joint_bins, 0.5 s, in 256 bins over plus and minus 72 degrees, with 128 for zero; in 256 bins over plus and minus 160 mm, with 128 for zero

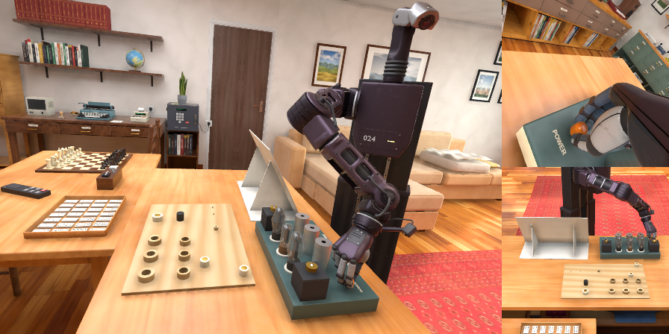R joints 89 4 -130 95 49 -72 133, 501 6 863, 0 0 -100, 93 -36 0, 11, tips 12 26 104, 20 50 105, 5 50 105, -9 36 47, -18 35 43. Torso joints 724. Base. Camera 1074 27 1259, -85 -44 -28, -48 88 8

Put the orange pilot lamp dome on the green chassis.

124 128 128 125 125 128 127 0 128 128 128 128 128 128 128 128 128 128 128 128 128 128 128 129 128 128 128
